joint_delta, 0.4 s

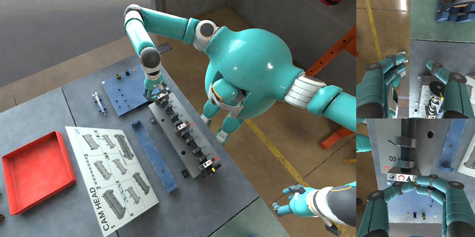R joints 86 82 -54 127 103 -95 72, 367 -244 162, 5 -1 -100, 100 -8 5, 2, tips 0 -11 129, 12 9 131, -12 8 131. L joints 132 99 -108 109 -67 94 17, 384 391 228, -1 1 -100, 97 -26 -1, 42, tips 0 31 145, 12 -29 146, -12 -29 147. Torso joints 472. Base. Camera 597 123 822, -29 -29 -91, -68 73 -1

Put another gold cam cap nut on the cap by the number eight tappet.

R489499492503485510533498t500506497i500496498m500494496 L500500500500500500500501t500499500i500500500m500500500
